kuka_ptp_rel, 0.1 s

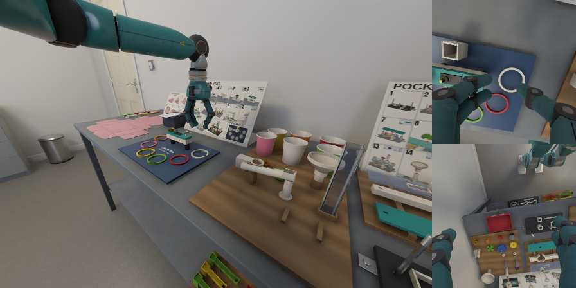R joints 99 103 -55 124 124 -106 -39, 285 -332 370, 0 0 -100, 0 100 0, 126, tips 0 -75 146, 12 74 147, -12 74 147. L joints 63 78 -55 77 -92 86 -61, 491 482 121, 1 3 -100, 26 -97 -2, 32, tips 0 26 145, 12 -24 147, -12 -24 146. Torso joints 481. Base. Head 46 24. Camera 172 66 270, 64 66 -41, 72 -70 0

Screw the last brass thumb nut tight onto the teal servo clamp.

L: PTP_REL {A1 0.71, A2 -1.24, A3 -0.06, A4 0.31, A5 -0.46, A6 0.62, A7 8.74}
L: GRIP(32.6)
